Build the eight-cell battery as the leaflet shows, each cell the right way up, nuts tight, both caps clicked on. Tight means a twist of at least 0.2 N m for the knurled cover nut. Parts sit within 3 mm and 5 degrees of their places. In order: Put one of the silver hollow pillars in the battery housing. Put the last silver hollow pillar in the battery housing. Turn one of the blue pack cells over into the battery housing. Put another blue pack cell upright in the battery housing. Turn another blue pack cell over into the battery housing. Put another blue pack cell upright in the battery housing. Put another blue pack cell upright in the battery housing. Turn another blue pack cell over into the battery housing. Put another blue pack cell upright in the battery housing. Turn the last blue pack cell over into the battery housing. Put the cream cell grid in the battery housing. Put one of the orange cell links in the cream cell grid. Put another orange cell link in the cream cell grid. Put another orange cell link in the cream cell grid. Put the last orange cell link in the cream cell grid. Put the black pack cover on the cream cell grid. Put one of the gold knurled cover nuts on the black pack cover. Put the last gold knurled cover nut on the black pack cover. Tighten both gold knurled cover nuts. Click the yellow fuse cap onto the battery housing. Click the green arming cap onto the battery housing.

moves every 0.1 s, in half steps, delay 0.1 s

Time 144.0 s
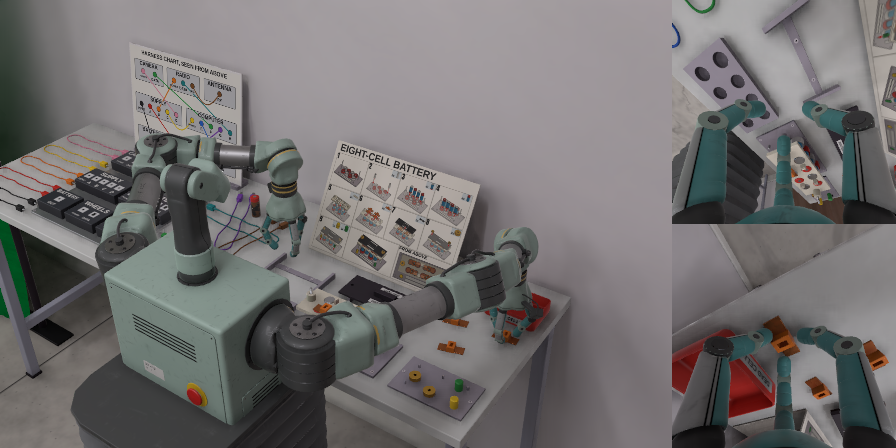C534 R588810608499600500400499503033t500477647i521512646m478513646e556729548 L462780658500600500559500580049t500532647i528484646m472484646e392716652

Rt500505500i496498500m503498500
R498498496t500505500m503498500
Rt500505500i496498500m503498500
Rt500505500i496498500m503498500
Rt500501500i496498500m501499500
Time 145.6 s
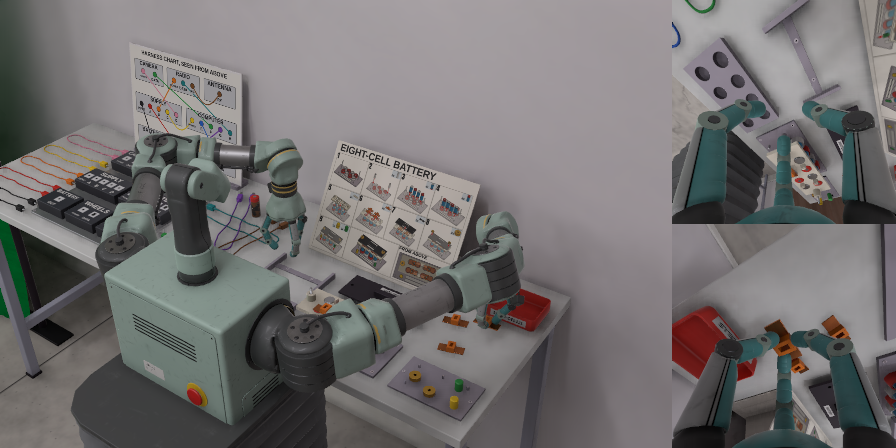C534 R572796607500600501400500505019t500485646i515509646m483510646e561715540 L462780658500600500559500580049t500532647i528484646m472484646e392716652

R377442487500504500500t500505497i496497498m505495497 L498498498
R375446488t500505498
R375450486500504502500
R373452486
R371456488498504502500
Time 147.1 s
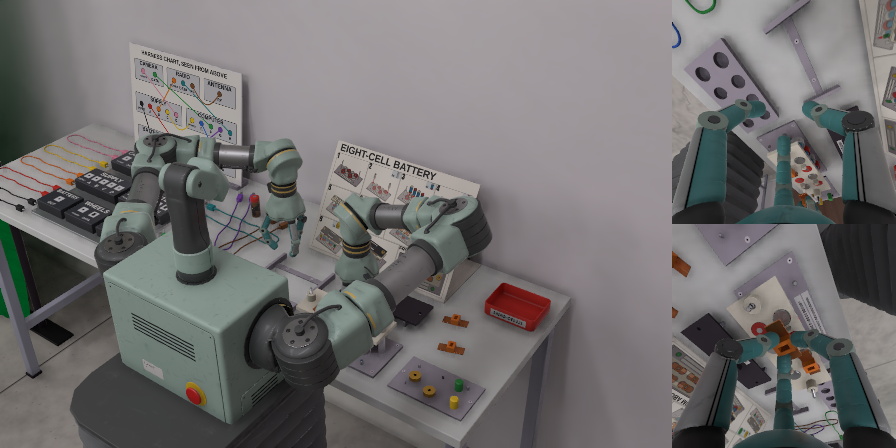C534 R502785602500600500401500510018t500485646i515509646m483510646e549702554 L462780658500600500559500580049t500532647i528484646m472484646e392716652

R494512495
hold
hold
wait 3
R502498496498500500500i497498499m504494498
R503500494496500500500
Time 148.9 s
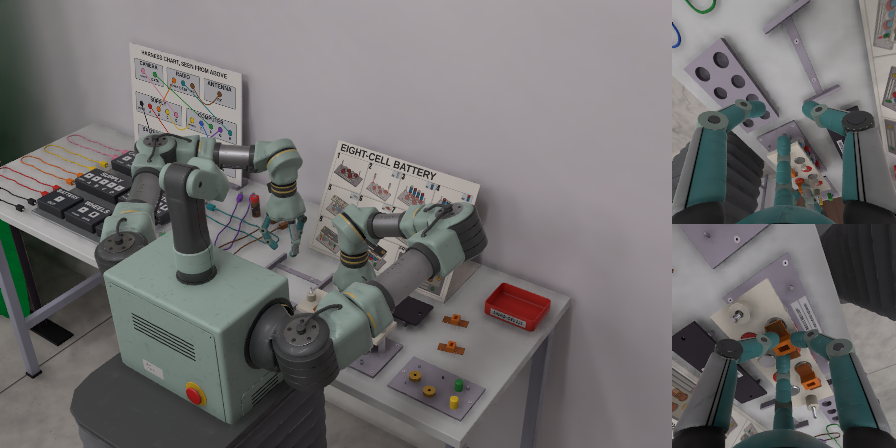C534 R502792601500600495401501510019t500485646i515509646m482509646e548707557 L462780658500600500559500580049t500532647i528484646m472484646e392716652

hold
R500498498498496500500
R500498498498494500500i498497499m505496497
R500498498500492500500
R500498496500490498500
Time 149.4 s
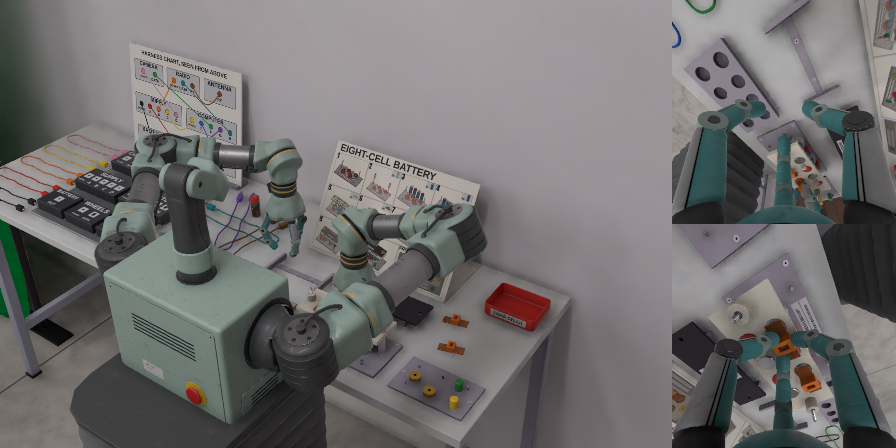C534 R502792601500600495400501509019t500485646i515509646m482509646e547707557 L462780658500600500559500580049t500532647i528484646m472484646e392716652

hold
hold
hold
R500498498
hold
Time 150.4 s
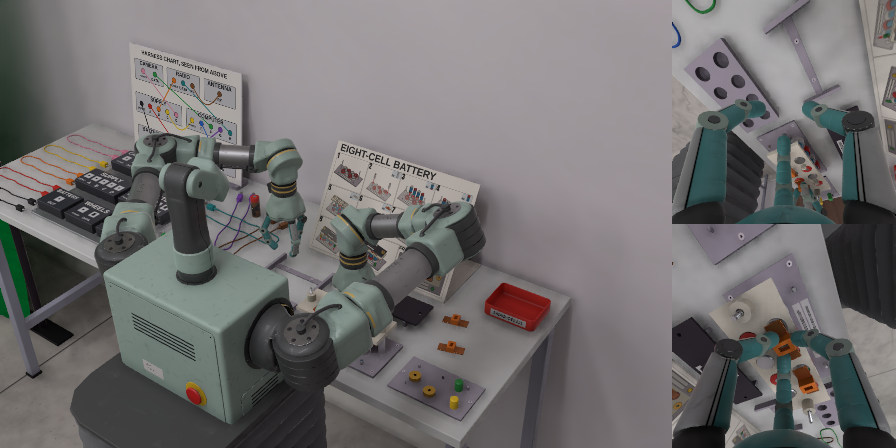C534 R502792601501600495400502504020t500484647i515509646m482510646e547707558 L462780658500600500559500580049t500532647i528484646m472484646e392716652

R500484498t500496500i504502500m497502500
R502470498500498502500t500490500i508504500m493504500
R516452500502486502500t500489500i509505500m492505501
R534442500502472502500t500491500m495503501
R559452498502454502500
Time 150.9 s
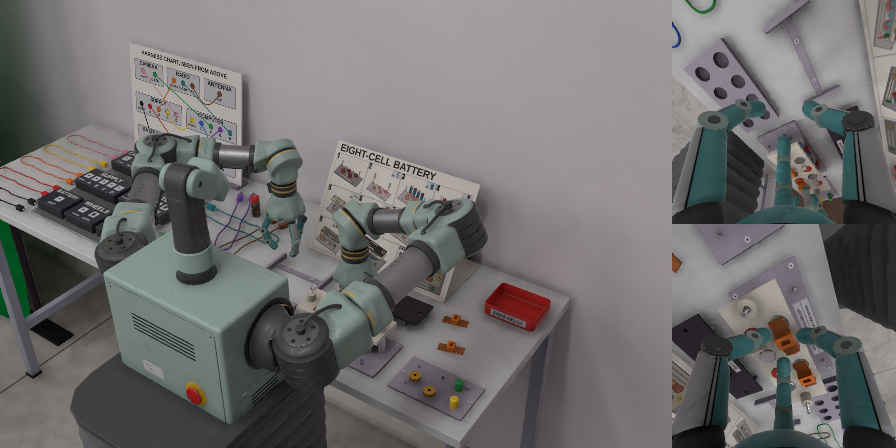C534 R503788601501600495400501500039t500473647i523513646m475514646e547704557 L462780658500600500559500580049t500532647i528484646m472484646e392716652

R579472496502440502500
R591494496502432504500
R597508494504428504500
R599518495504426502500
R599524493504424502500
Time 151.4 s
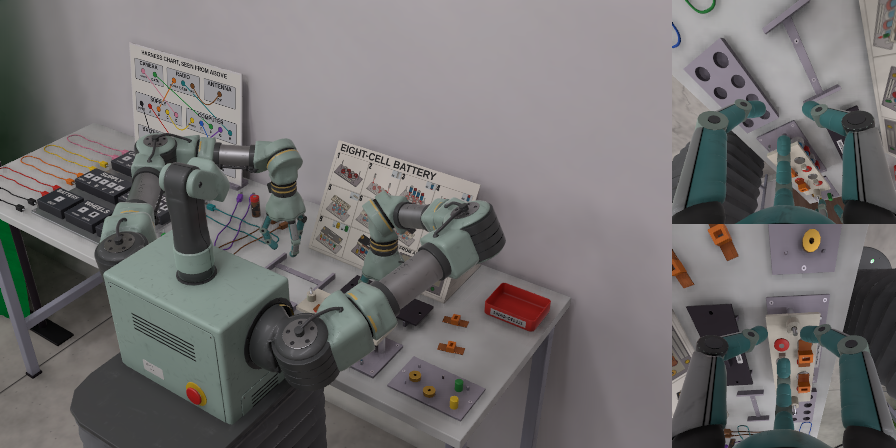C534 R519784601500600497409499459044t500470647i526515646m474515647e553700548 L462780658500600500559500580049t500532647i528484646m472484646e392716652

R601532493504424502500
R603540493504424502500e526526467
R607550493504426500500e523532472
R609558494504428500500e520540478
R603568493504440500500
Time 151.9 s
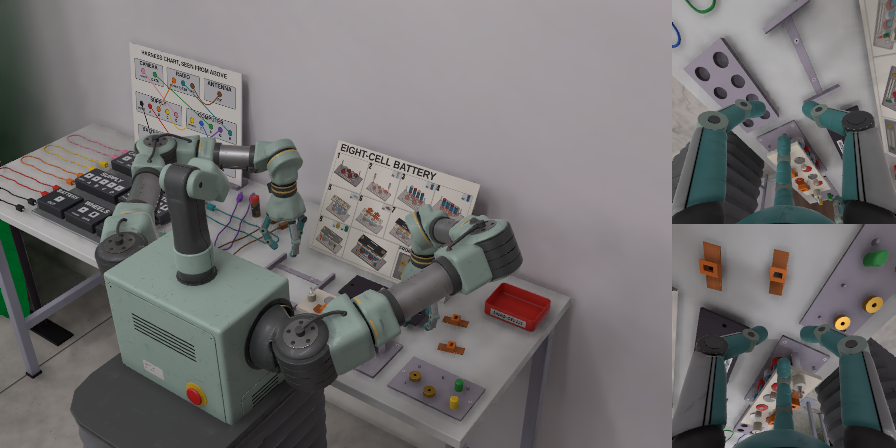C534 R543794600499600499447499415044t500470647i526515646m474515647e560706538 L462780658500600500559500580049t500532647i528484646m472484646e392716652

R589572494504454500500
R563566493502470498500
R537550496
R516528498
R504512498
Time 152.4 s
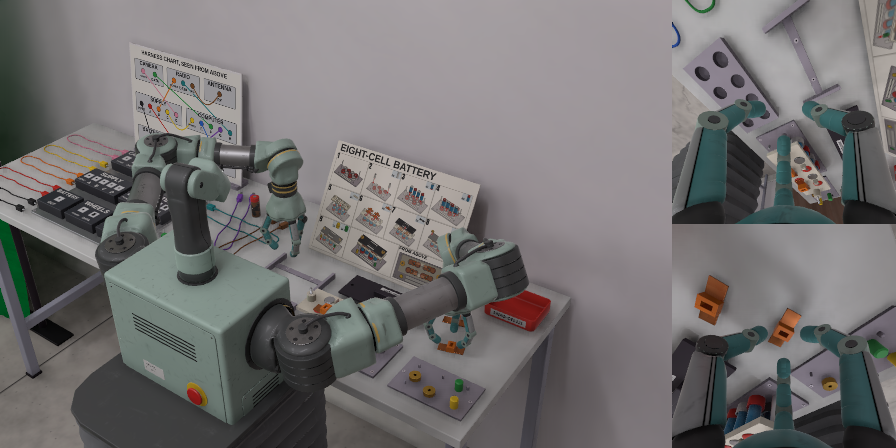C534 R555805600499600500466500406044t500470647i526515646m474515647e563714536 L462780658500600500559500580049t500532647i528484646m472484646e392716652

hold
hold
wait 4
R496498500
hold
hold
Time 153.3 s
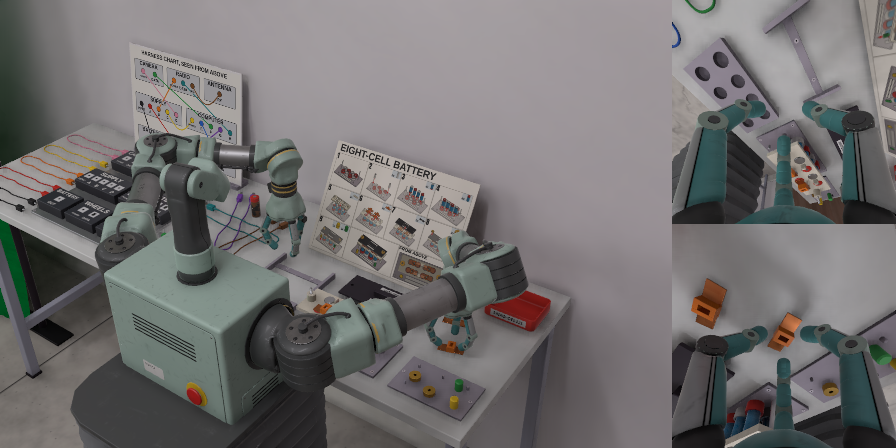C534 R556807600500600500466500406044t500470647i526515646m474515647e563715537 L462780658500600500559500581049t500532647i528484646m472484646e392716652

hold
hold
R498504498t500505500i496498500m505498500
R498514498
R500520498500498500500t500505500i496498500m505497500
R500522498t500505500i496498500m505497500
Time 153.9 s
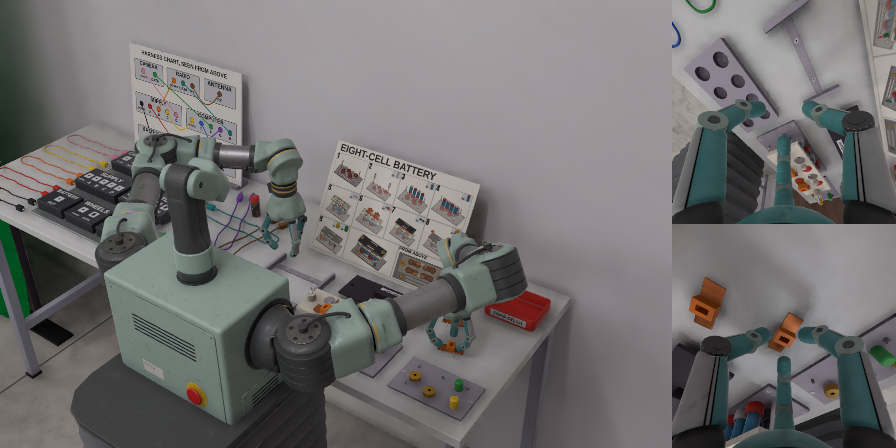C534 R555808600499600500466500406036t500474647i523513646m477513647e562715537 L462780658500600500559500580049t500532647i528484646m472484646e392716652

R500514498t500505500i496498500m505497500
Rt500505500i496498500m505497500
Rt500505500i496498500m505497500
Rt500505500i496498500m505497500
Rt500505500i496497500m505497500
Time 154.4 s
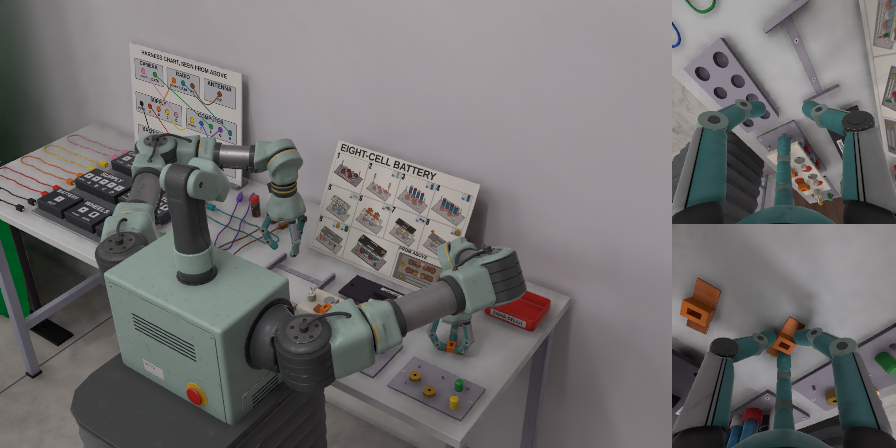C534 R555811600499600500467500406023t500481647i518511646m484509647e562718538 L462780658500600500559500580049t500532647i528484646m472484646e392716652

Rt500500499i496497500m505497500
Rt500504498i496498498m504498498
Rt500507497i493497496m507496496
hold
Rt500506498m507496496
R498486498
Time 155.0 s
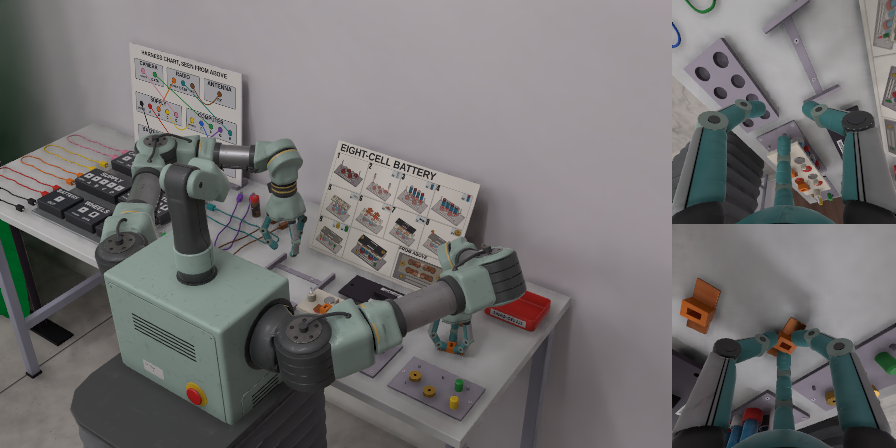C534 R555811600499600500467500406018t500484646i516509646m486508647e562718538 L462780658500600500559500581049t500532647i528484646m472484646e392716652

R494472497t500504498
R481446504500502500500
R461428510500506500500
R433418521500510500500
R410420529500514500500
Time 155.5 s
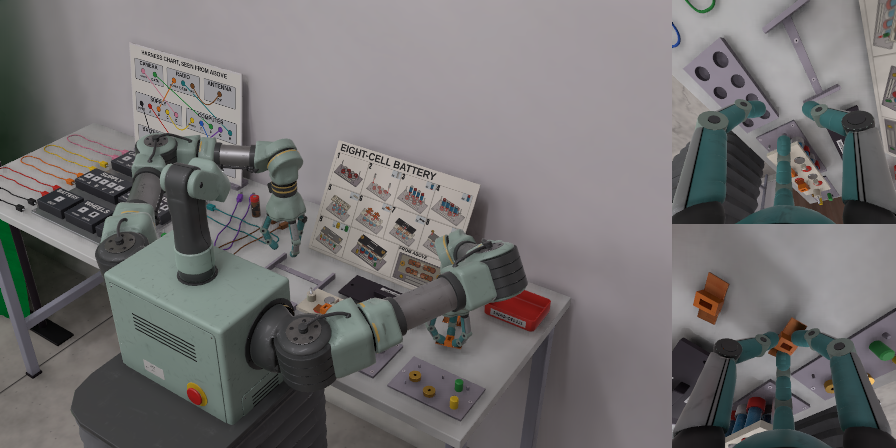C534 R552803601499600500465500406017t500484646i516509646m486507646e561711538 L462780658500600500559500580049t500532647i528484646m472484646e392716652

R392430535500516500500i493497497m507498497
R383440536500516500500
R379450537500516500500
R377456537500518500500
R375462539500518502500e440478572
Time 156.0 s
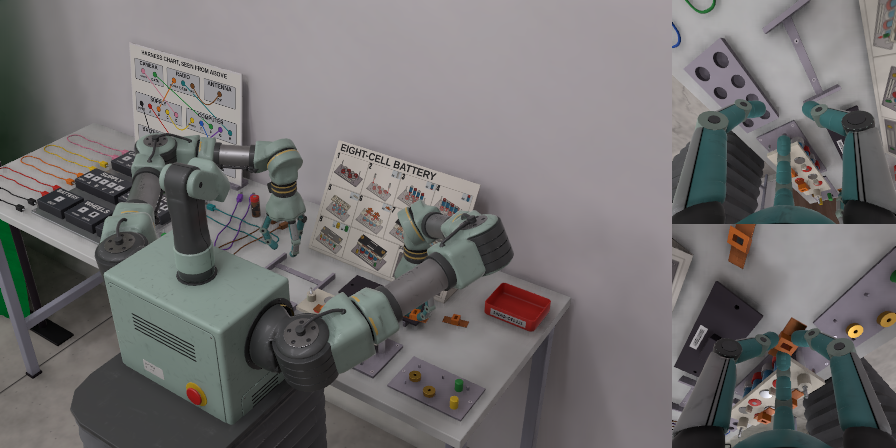C534 R530790609500600501455500411017t500484646i516509646m486507646e554704548 L462780658500600500559500580049t500532647i528484646m472484646e392716652

R373468539500518502500
R373474539500516502500
R373482539500516500500m508499497
R379492537500514500500
R390504532500512500500
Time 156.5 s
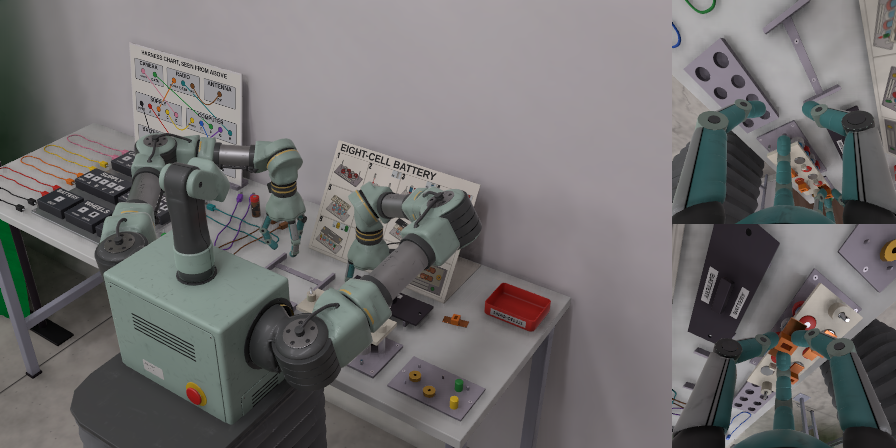C534 R507785616499600500446500416017t500485646i516509646m486507646e543701560 L462780658500600500559500580049t500532647i528484646m472484646e392716652

R419512523
R448518515
R475514505
hold
hold
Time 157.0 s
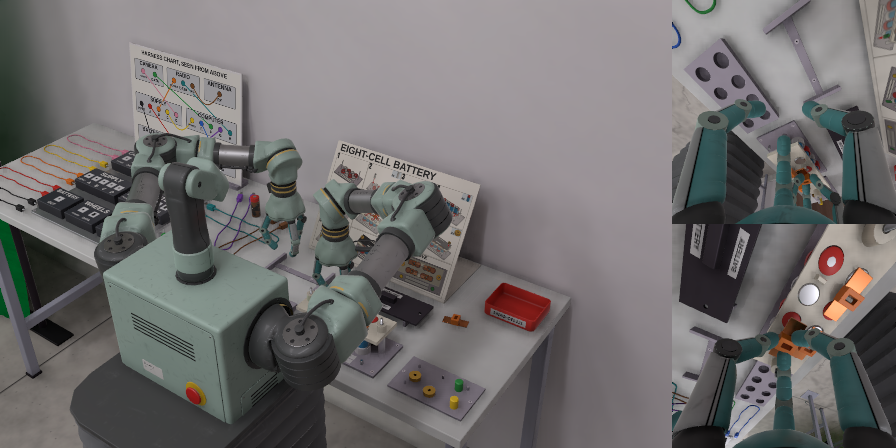C534 R491787622500600500441500419017t500485646i516509646m487508646e532703570 L462780658500600500559500580049t500532647i528484646m472484646e392716652

hold
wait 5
R502498496
hold
R502498496t500502499m508498496
Ri492498496
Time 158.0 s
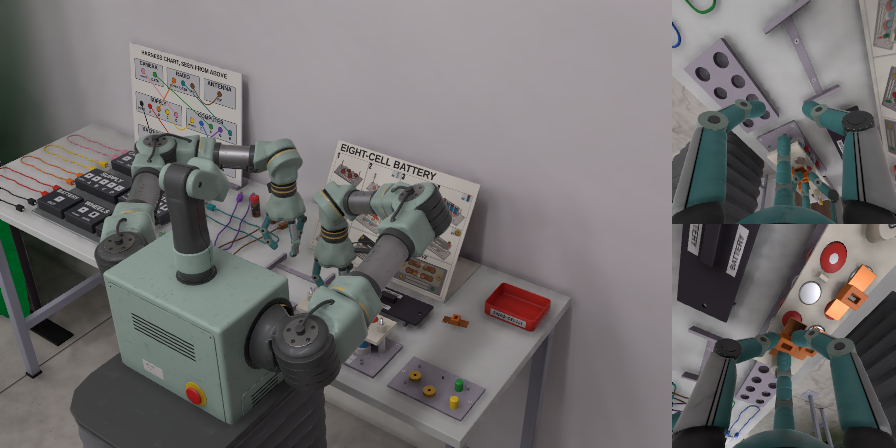C534 R491788622499600500441500419017t500485646i516509646m487508646e532704570 L462780658500600500559500580049t500532647i528484646m472484646e392716652

hold
Ri492498497
hold
hold
R500498498500502500500
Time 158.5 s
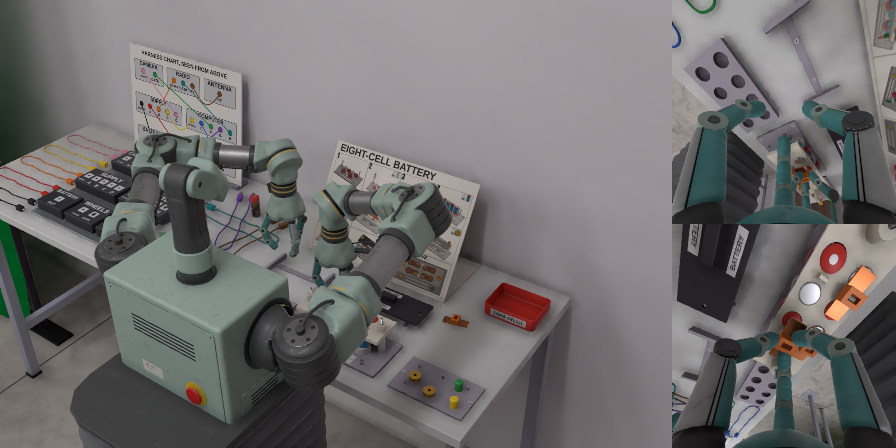C534 R491788622499600500441500419017t500484646i516510646m487508646e532704570 L462780658500600500559500580049t500532647i528484646m472484646e392716652

R500500498
R500502500500504498500
R500502500i491498496
R502506500
R502508498
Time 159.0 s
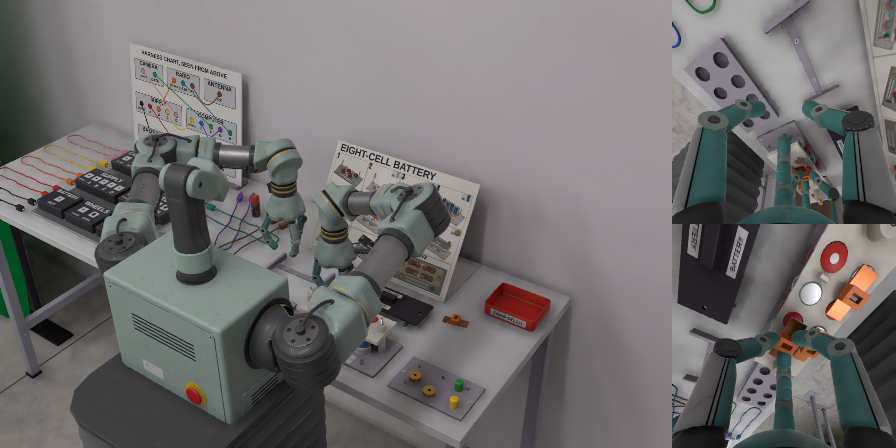C534 R491789622500600500440500420017t500484646i516510646m487508646e532704570 L462780658500600500559500580049t500532647i528484646m472484646e392716652

R500512496i492498497m508499497
R500514496
R500514496
R500514496
Ri492497497
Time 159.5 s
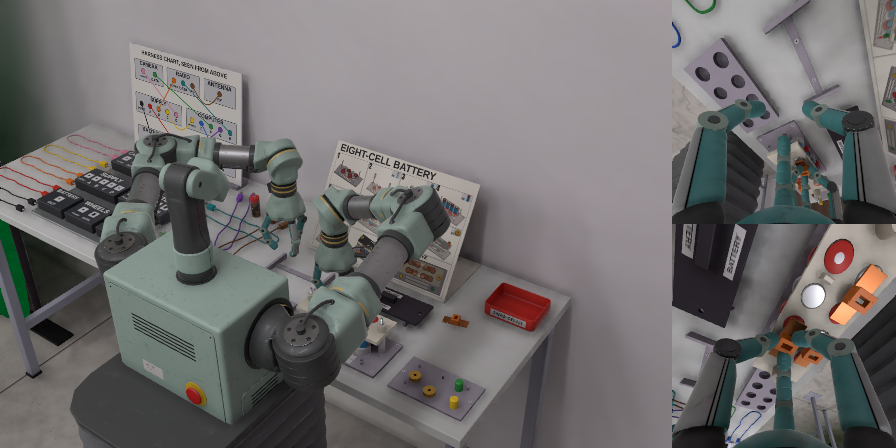C534 R491792622500600500440500420017t500485646i516510646m486508646e532706571 L462780658500600500559500580049t500532647i528484646m472484646e392716652

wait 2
R500498498t500501500i494498498m506499498
R500496498i498499499m502500499
Rt500499500i501500500m499500500
Rt500498500i502501500m498501500
R500484496t500496500i503502500m497502500
R504472496t500495500i503503500m496503500
R525456497500498500500t500489500i509505500m490506500
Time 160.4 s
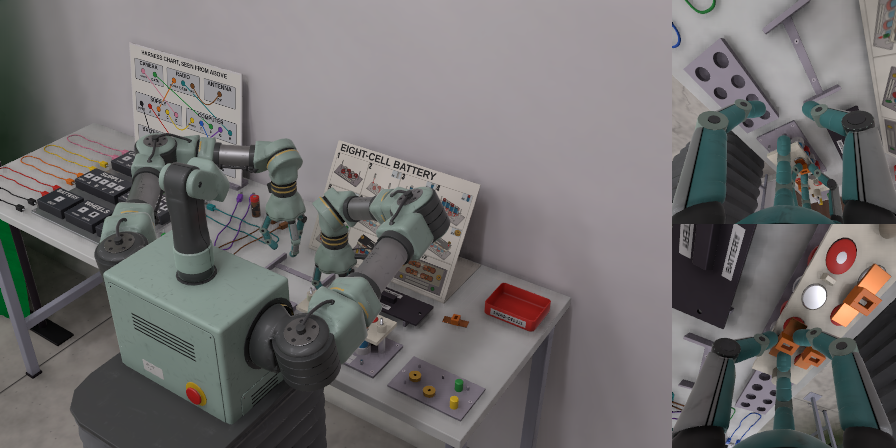C534 R491792622500600500440500420022t500482646i518511646m484509646e532706571 L462780658500600500559500580049t500532647i528484646m472484646e392716652

R551452497500494500500t500490500i506503500
R587464499500490500500i505502500
R613486498500486500500
R629506498500484500500
R635518498500484500500t500499500
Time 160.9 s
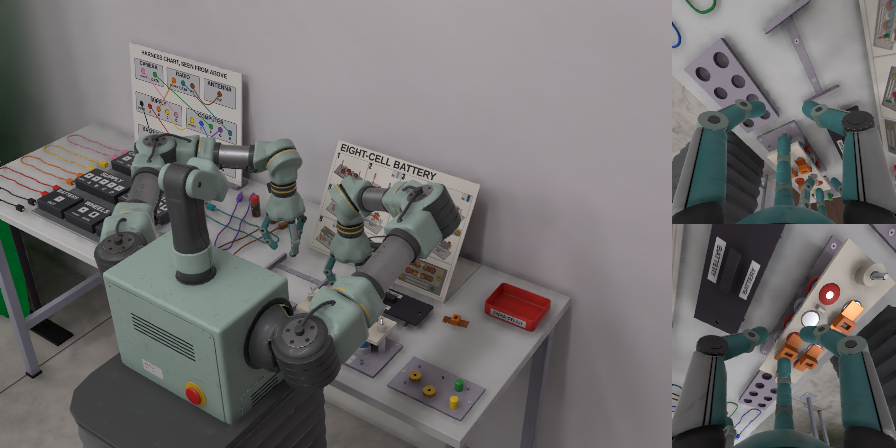C534 R503785622500600500443500418042t500471646i525515646m475515646e537702566 L462780658500600500559500580049t500532647i528484646m472484646e392716652

R635526498500484500500
R633530498500486500500
R631534498500486500500
R631538498500486500500
R629542498500486500500
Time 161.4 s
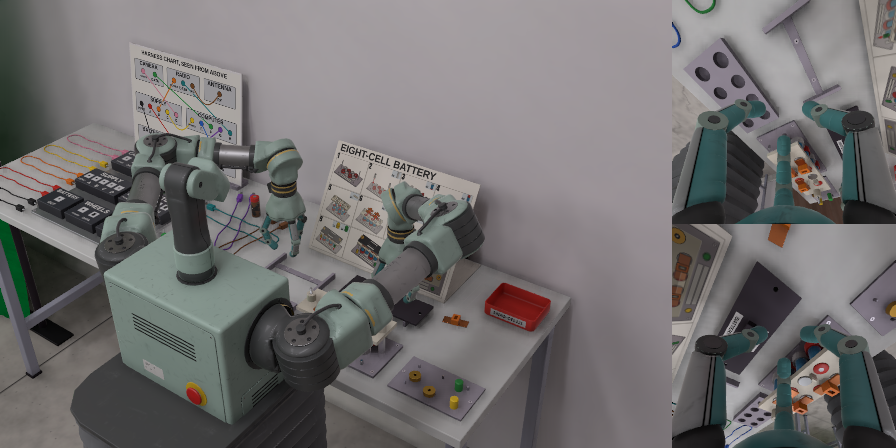C534 R530791623500600500453500412043t500470646i526515646m475515646e547707558 L462780658500600500559500580049t500532647i528484646m472484646e392716652

R627546498502488500500
R619552499502490500500
R605554497502492498500
R575550498
R547540497500496498500
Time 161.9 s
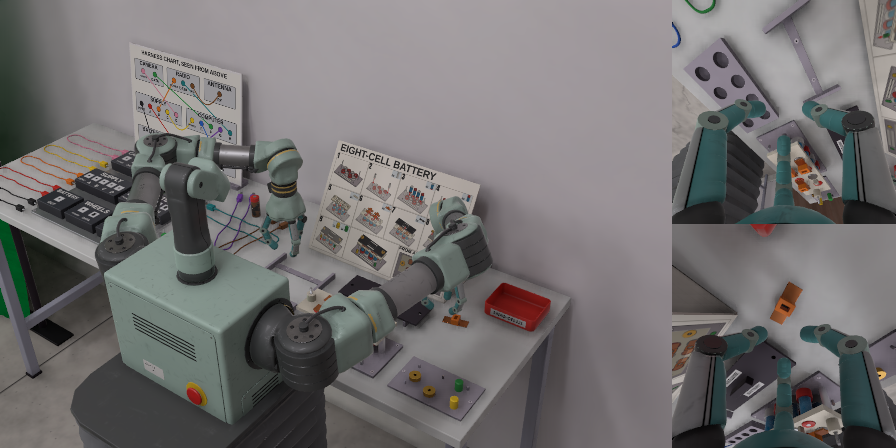C534 R555801623499600500460499408043t500470646i526515646m475515646e550718556 L462780658500600500559500580049t500532647i528484646m472484646e392716652

R520524498
hold
hold
hold
hold
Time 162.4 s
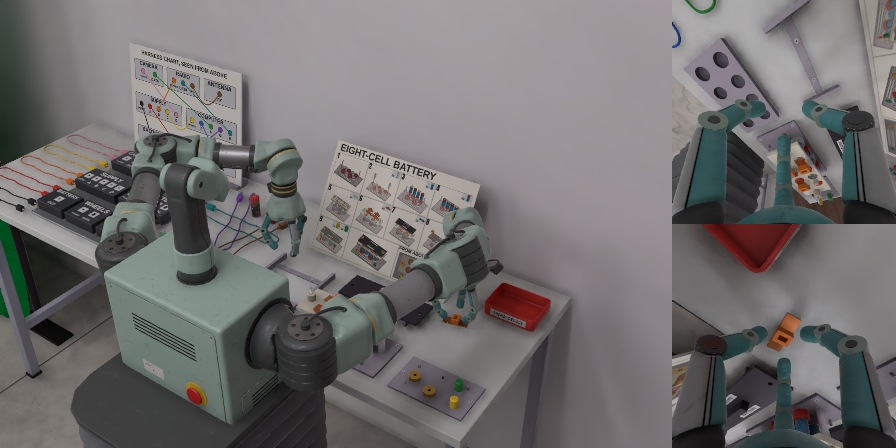C534 R561806623500600500462500408043t500470646i526515646m475515646e549723557 L462780658500600500559500580049t500532647i528484646m472484646e392716652

hold
hold
R496496498
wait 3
R498506496t500503500i497498500m503498500
R498516496502502500500t500504500i496498500m504498500
R498524496t500504500m504498500
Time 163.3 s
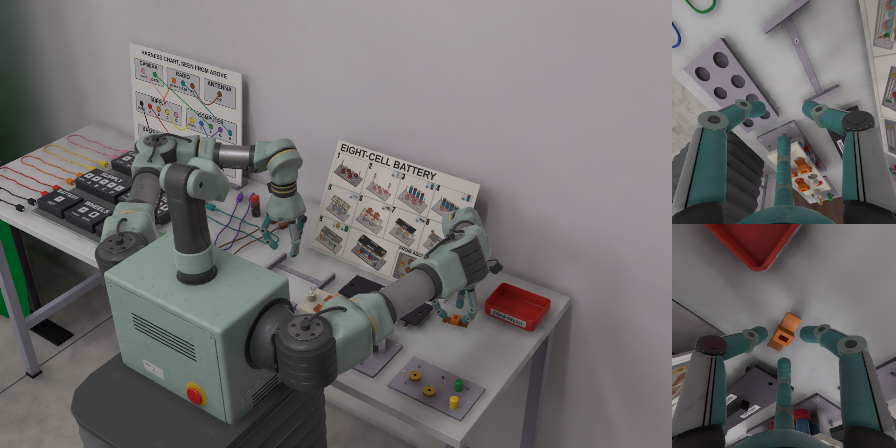C534 R561807623500600500462500408041t500471646i525514646m476514646e549723557 L462780658500600500559500580049t500532647i528484646m472484646e392716652

R498524496t500504500i496498500m504498500
R498516496t500504500i496498500m504498500
Rt500504500i496498500m504498500
R498500498t500504500i496498500m504497500
Rt500504500i496498500m504497500
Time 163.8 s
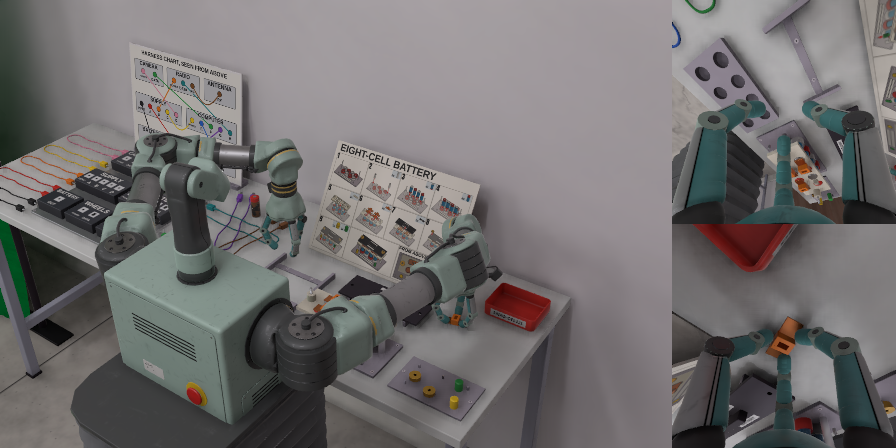C534 R561811623500600501461500408028t500478646i519511646m481511646e549726557 L462780658500600500559500580049t500532647i528484646m472484646e392716652

Rt500504500i496498500m504497500
Rt500504500i496498500m504498500
Rt500499500i501500500m504498500
Rt500502499i497498499m503498499
Rt500505497i493496496m507496496
R500498496t500506498m506497497
R498488496t500506498m506497497
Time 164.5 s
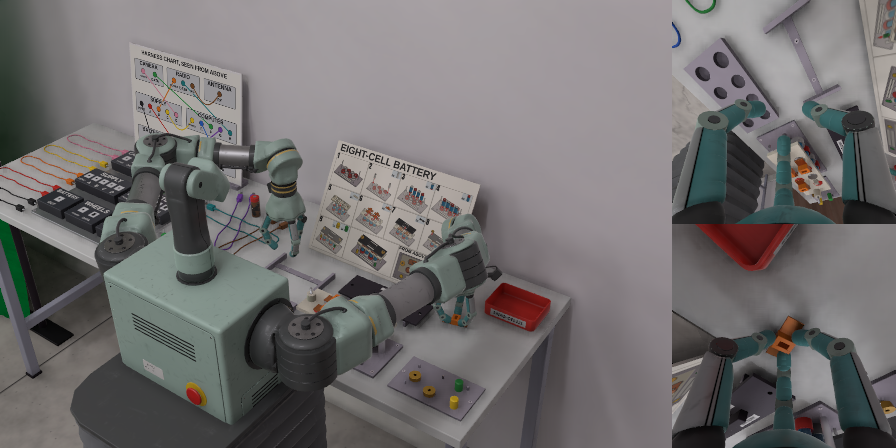C534 R561811623500600501461500408020t500481646i516509646m486508646e549726558 L462780658500600500559500580049t500532647i528484646m472484646e392716652

R494474495
R477452491500504500500
R455434485500506500500t500503499i493497498
R430428478500510500500
R408428472500512500500i493498498m507497497
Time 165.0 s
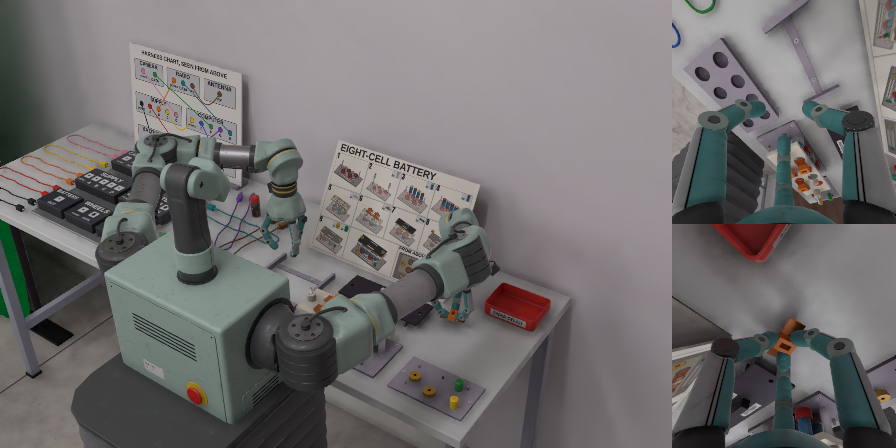C534 R558805623500600501460500409018t500483646i516508646m486508646e551721556 L462780658500600500559500580049t500532647i528484646m472484646e392716652

R395434469500516500500i493498497
R387438468500516500500
R383444467500516502500
R381450467498516502500
R379456465498516502500
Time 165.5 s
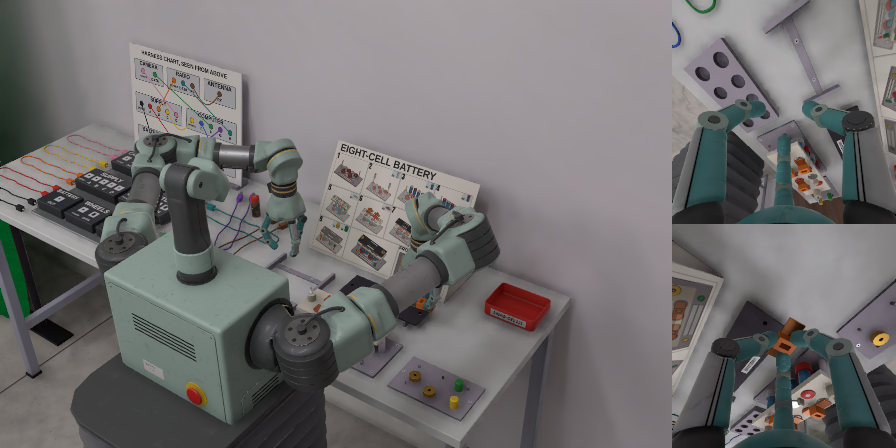C534 R537792617500600501451501413018t500483646i515508646m486507646e552708552 L462780658500600500559500581049t500532647i528484646m472484646e392716652

R377462467498514500500
R383474467500512500500
R395488471500510500500m507499497e473484525
R422502478e477496524
R449512484500504502500
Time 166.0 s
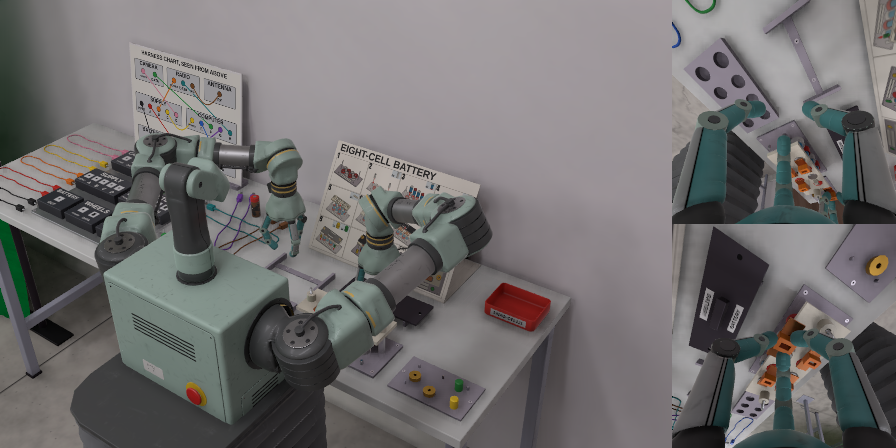C534 R513786611500600501442501418018t500483646i515508646m486507646e548701555 L462780658500600500559500580049t500532647i528484646m472484646e392716652

R475512489
Ri492498497
Rm507498497
hold
hold
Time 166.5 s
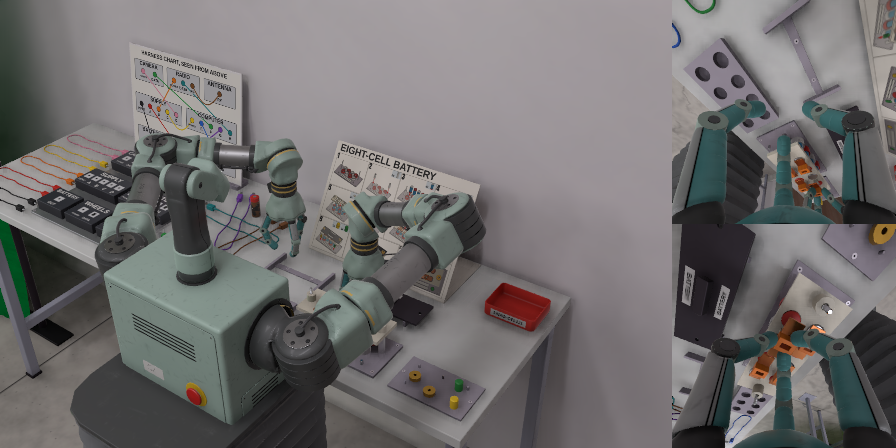C534 R507788610500600500441500419018t500483646i515509646m486508646e546702557 L462780658500600500559500580049t500532647i528484646m472484646e392716652

Rm508498497
Rt500502499
hold
Ri492498497
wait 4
R502498498
Rm508498496
hold
hold
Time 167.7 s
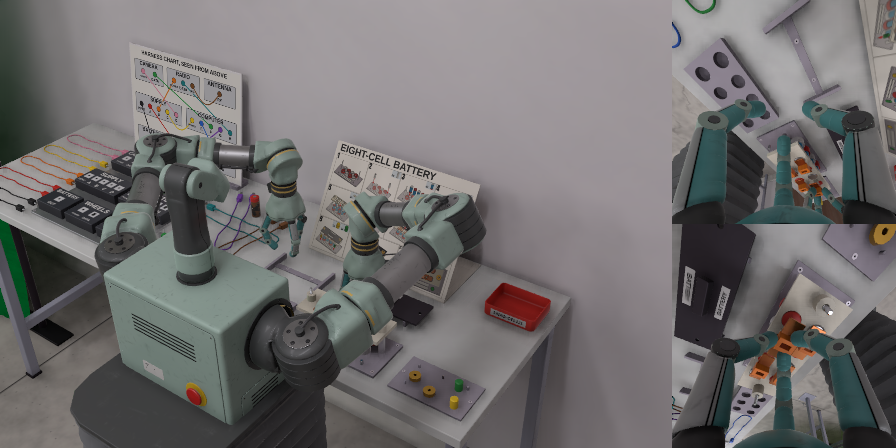C534 R507788610499600500441500419018t500483646i515509646m486508646e546702557 L462780658500600500559500580049t500532647i528484646m472484646e392716652

R500500498498500500500
R502502498496498500500
R502502500494498501500
R502504500494498501500i492499497m508499497
R502506500
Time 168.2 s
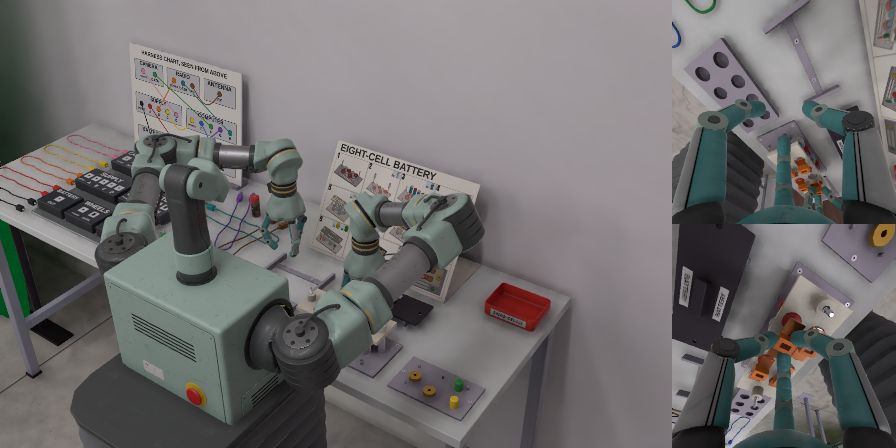C534 R507789610499600498442498419018t500483646i515509646m486508646e546702558 L462780658500600500559500580049t500532647i528484646m472484646e392716652

R500510498
R500512498
R500514498
R500514496t500501500
R500514496
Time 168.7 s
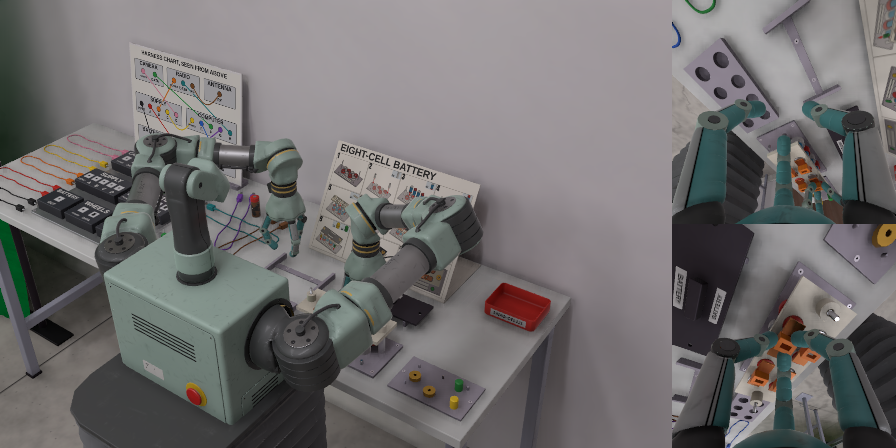C534 R508792610499600497442497419018t500483646i515509646m486508646e545704559 L462780658500600500559500580049t500532647i528484646m472484646e392716652

hold
hold
hold
Ri494499498m506499498 L507490495
R500498498t500501500i498500499m502500499 L519482492
Rt500499500i501500500m499500500 L546482483
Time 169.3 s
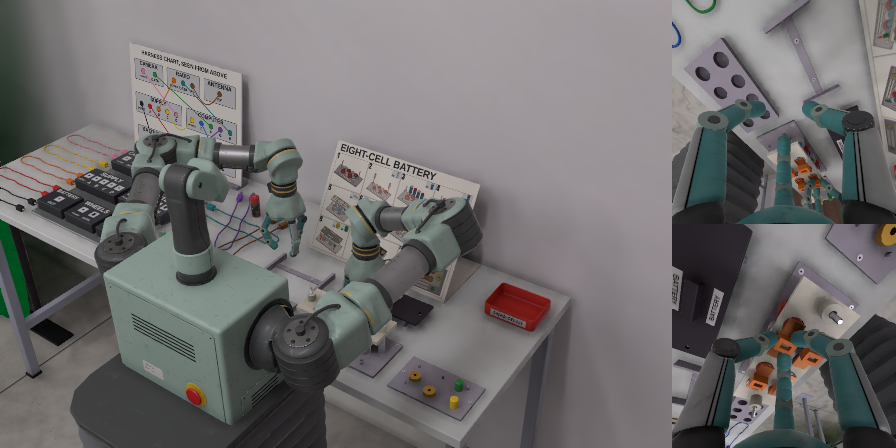C534 R507793610499600497442497419018t500483646i515509646m486508646e545705559 L463779657500600500559500580049t500532647i528484646m472484646e393715652

R500496498t500497500i502501500m498501500 L575490474
R500486496t500496500i503502500m497502500 L600504465
R503470494t500495500i503503500m496503500 L615516458
R512446481500502500500t500488500i510506500m489507500 L621526457
R524432464500504500500t500487500i511506500m488507500 L621534457
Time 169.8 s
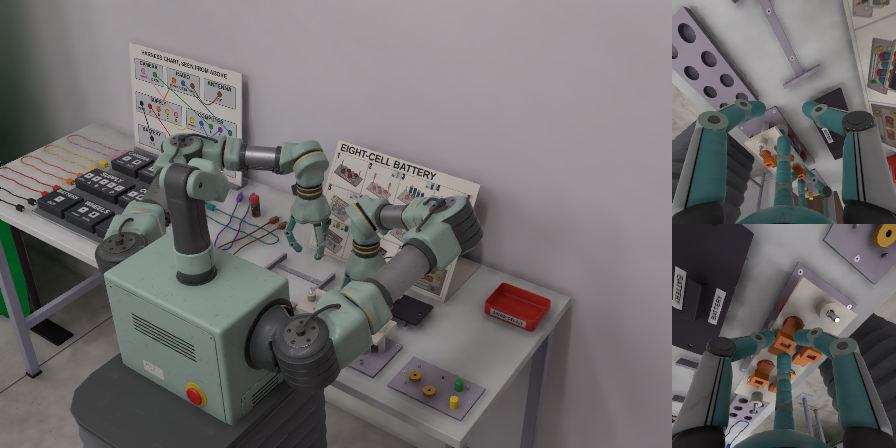C534 R508790610499600497442497419027t500478646i519512646m482511646e545704559 L480780652500600499559501580049t500532647i528484646m472484646e407716651

R543444434502508500500 L619540457
R560472408502510498500 L619544459502500498500
R572502389502514498500 L617550458
R577522386502514498500 L615554460
R575538385502514500500 L603560463
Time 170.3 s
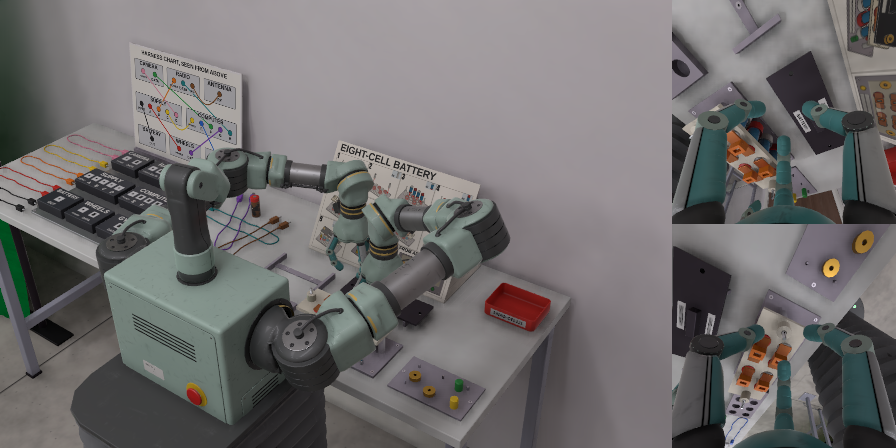C534 R518783595500600498437498423051t500466646i529517646m471517646e554698545 L504789644500600500559501581049t500532647i528484646m472484646e432721644

R572548389502512500500e558528392 L588560469
R568556391502512500500e550532395 L561554476
R565560396502512498500 L536540486
R559566404e536554405 L515524494
R551568417500508498500e532566413
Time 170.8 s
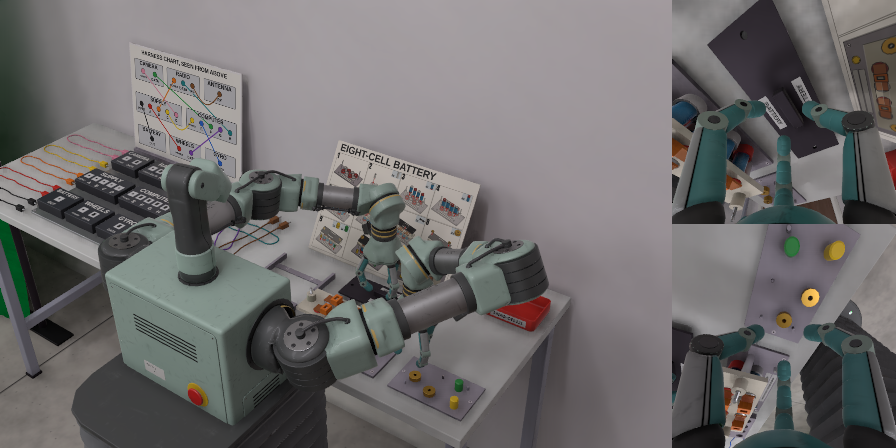C534 R534794573499600500430500429052t500466646i529517646m471517646e566703522 L520800639500600500559500581049t500532647i528484646m472484647e449730633

R537560440
R522548462
R508528481
hold
hold
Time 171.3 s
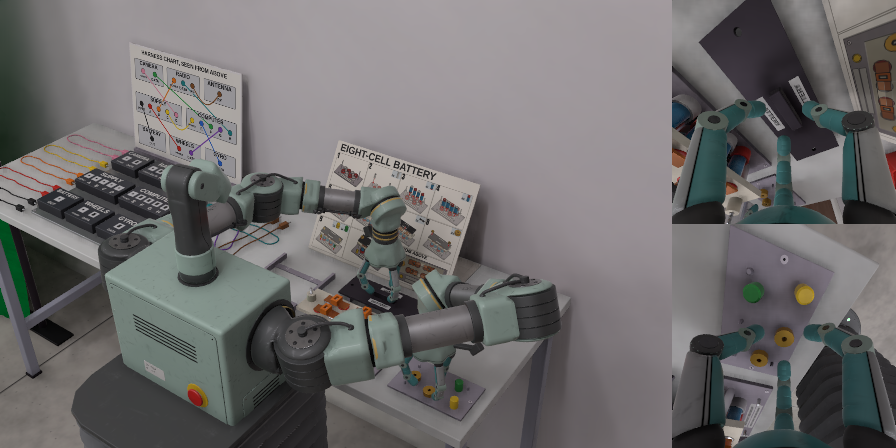C534 R540805563500600500428500431052t500466646i529517646m471517646e571713509 L520802639500600500559500581049t500532647i528484646m472484647e450731632

hold
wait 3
R496496502 L496496500
hold
hold
hold
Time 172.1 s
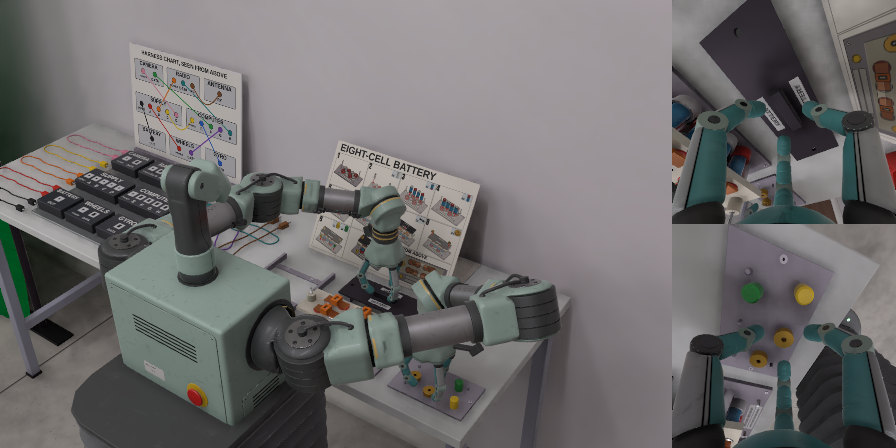C534 R540805563500600500428500431052t500466646i529517646m471517646e571713509 L520801639500600500559500581049t500532647i528484646m472484647e450731632

hold
L496506500t500491500i493504500m507504500
L494516499t500487500i490506500m510506500
L494524499t500487500i490506500m510506500
L494526499t500492500i489506500m511506500
L496518502t500494500i495502500m505503500
L496510500t500500499i495503500m502501500
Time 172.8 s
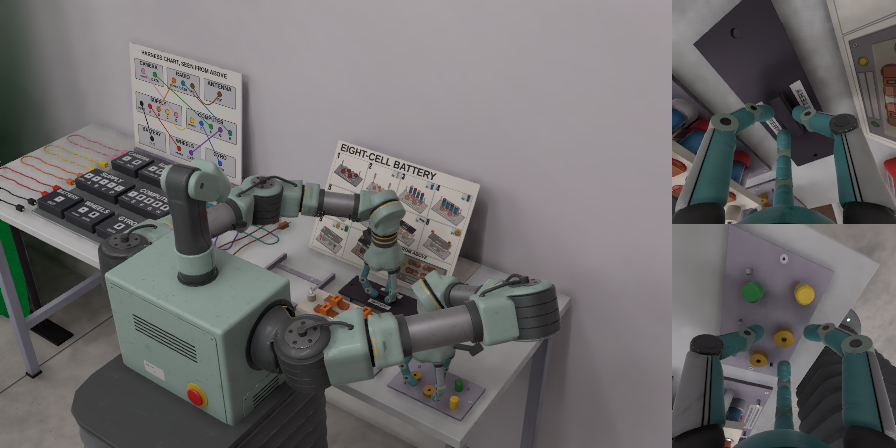C534 R540805563500600500428500431052t500466646i529517646m471517646e571713509 L520805639500600500559500581025t500519647i518489647m482489647e450733632

Lt500493497i495505497m505504497
Lt500485492i485511490m516511490
Lt500478489i478515484m523515484
Li481514486m518514487
Lt500481490i489514491m511514491
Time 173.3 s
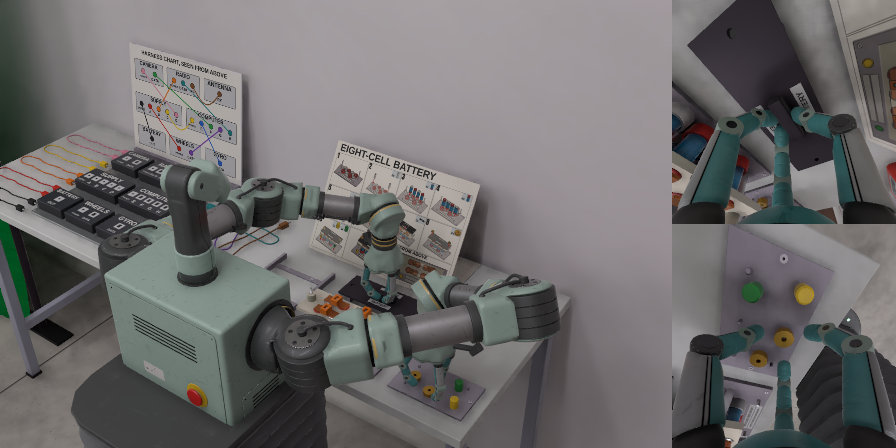C534 R540805563500600500428500431052t500466646i529517646m471517646e571713509 L520806639500600500559500581010t500517646i507491643m494491643e450734632

Li492515492m508514492
Li493515493m507515493
hold
Li494515493m506515494
L496496500m505515493
L496486500t500481491i495515494m505515494
L496470498i496515494m504515494
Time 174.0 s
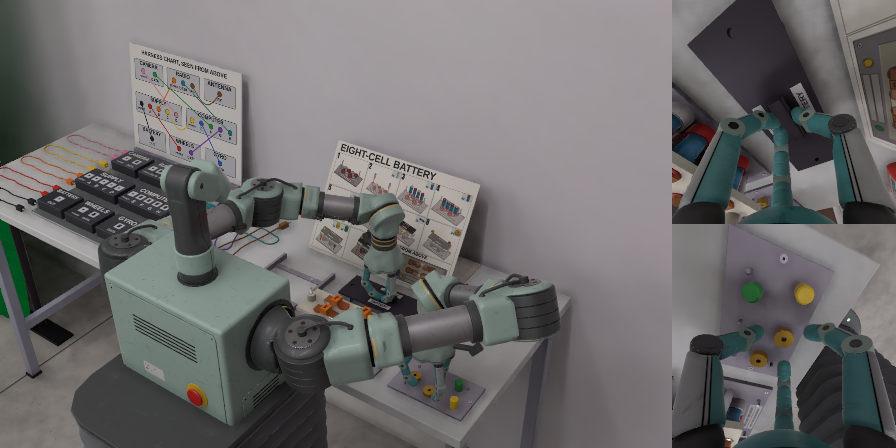C534 R540805563500600500428500431052t500466646i529517646m471517646e571713509 L520806639500600500559500581010t500518646i507492643m493492643e450734632

L491442489m503515494
L484416478t500482491i489510492m510510492
L472398461i490509493m509509493
L462394446t500483492i491509493
L451408434t500484492i493509494m508509494e465448524
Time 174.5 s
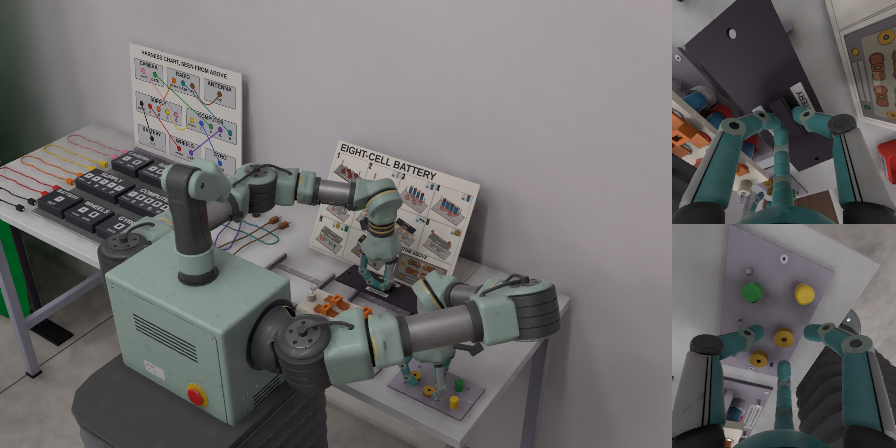C534 R540805563500600500428500431052t500466646i529517646m471517646e571713509 L517793635500600500559500581010t500518647i506492643m493492643e447726635

L445428430m507509494e465464522
L450454440
L461476456t500485493
L477490475
L487496489
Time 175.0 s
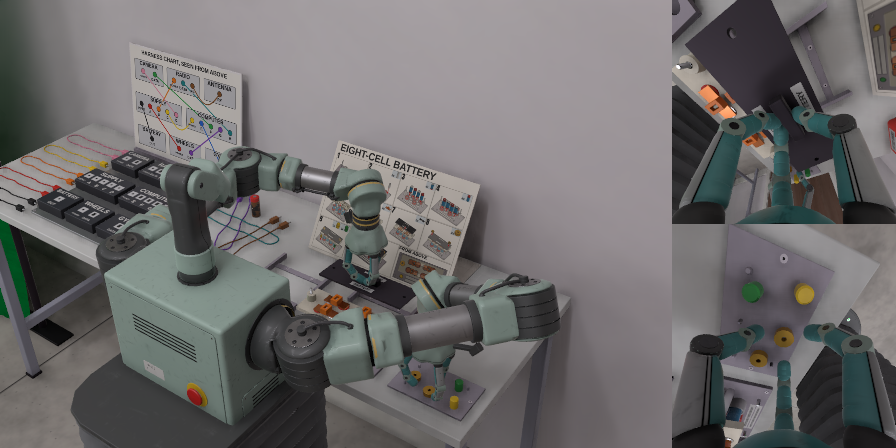C534 R540805563500600500428500431052t500466646i529517646m471517646e571713509 L508782623500600500559499581010t500519647i507492643m493492643e439719640

hold
L496496498498500502500
hold
hold
hold
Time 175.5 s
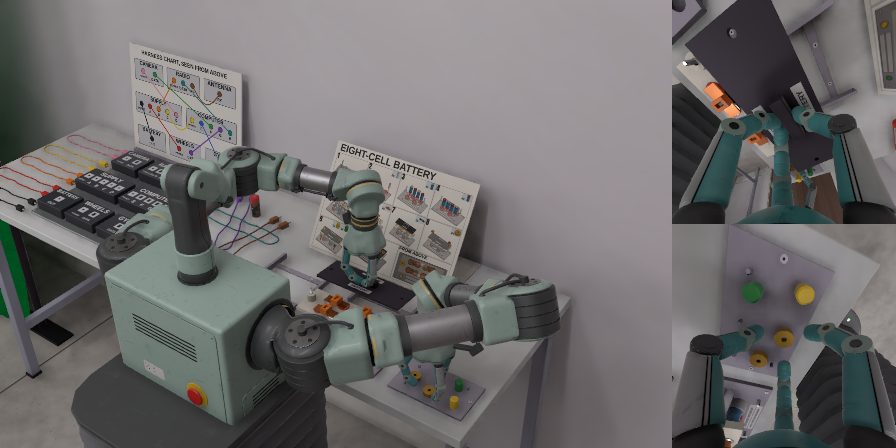C534 R540805563500600500428500431052t500466646i529517646m471517646e571713509 L508782623500600499559501581010t500519647i507492643m493492643e439719640

L489498491502500498500
L480498482504500496500
L464498464507500495500i494509495m506509495
L451498450507500495500
L442498441509500493500
